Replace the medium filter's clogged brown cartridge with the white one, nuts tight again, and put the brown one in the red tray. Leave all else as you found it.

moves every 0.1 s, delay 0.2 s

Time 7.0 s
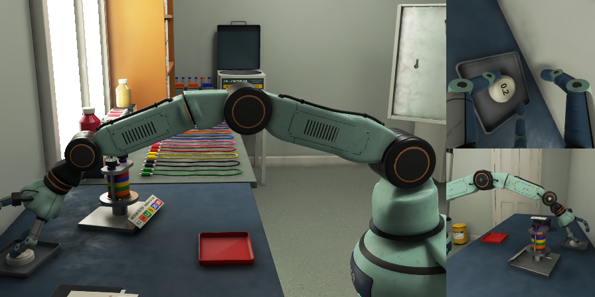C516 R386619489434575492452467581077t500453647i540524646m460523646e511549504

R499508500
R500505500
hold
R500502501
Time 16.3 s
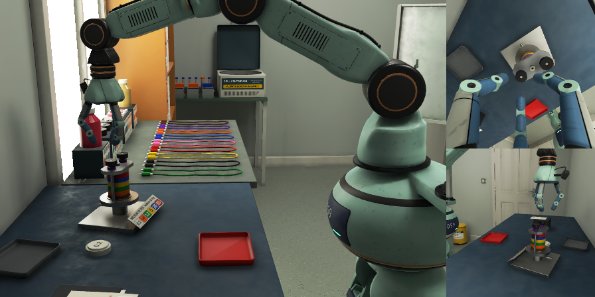C516 R427576542500600499596500529050t500467647i529516647m472517647e511493527

hold
R501504499t500505500i495497500m504497500
R501510499
R502517498501500500500t500505500i495497500
R503522497t500505500i495497500m504498500
R504524497t500505500i495497500m504498500
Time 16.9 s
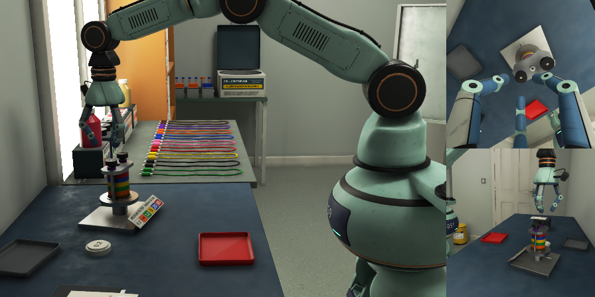C516 R428577542500600499596501529046t500469647i527515647m473516647e511493527

R503522498t500505500i495497500m504498500
R502516499t500505500i495497500m504498500
R501508499t500505500i495497500m504498500
R500503500t500505500i499500500m504498500
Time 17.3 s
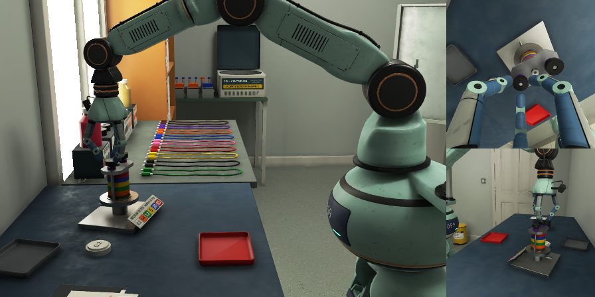C516 R429588540500600500596500529032t500477647i520512647m478513647e510495527

Rt500499500m504497500
Rt500499500m504497500
R500501500500498499500t500509496i487492494m509494495
R500500500500489499500t500517492i479488489m517490490
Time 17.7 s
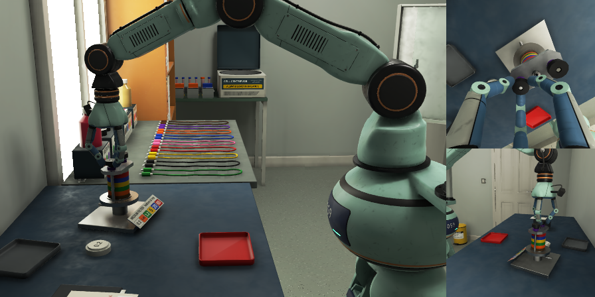C516 R429590540500600500596500529027t500479647i519511647m482510647e510496527

R499500500500478500500t500519491i478487487m519490488
R500500499500473500500i480486488m519491489
R501499499500472500500t500519491i480483487m523490487
R501499499500471500500t500521489i479481485m527491484
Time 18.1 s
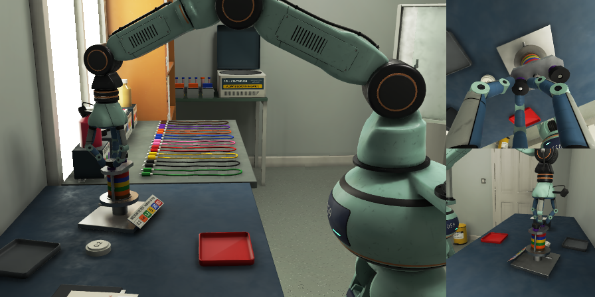C516 R429590541500600501587500549023t500481646i515512646m481508646e510496527

R501499499500467500500t500523488i478477483m530491482
R500499500500459499500i479475482m529494483
R500499500500456499500i480472481m529497484
R500499500500472500500i483469482m530501485
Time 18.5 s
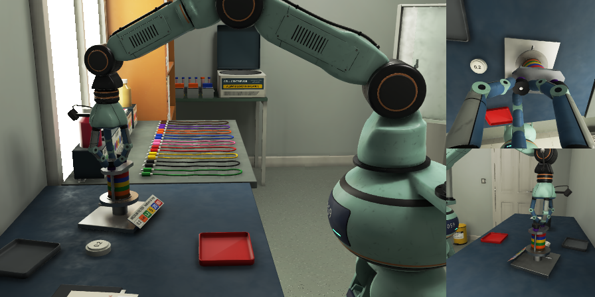C516 R429590540500600501555499584021t500482646i512516646m482502645e510496526

R500498501500489500500i485467482m531503485
hold
hold
R498499500500478500500t499520489i480471481m527499486
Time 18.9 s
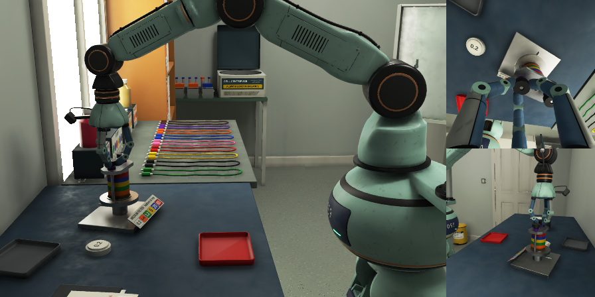C516 R430590540500600501523499597021t500482646i516514647m484505645e510496526

R497499501499455500500t499518491i481473483m524501488
R497499501499446499500t499516492i482475485m521501490
R496499500500446499500t500515493i481479486m519501491
R496499499500446500500t500514493i480483487m516500492
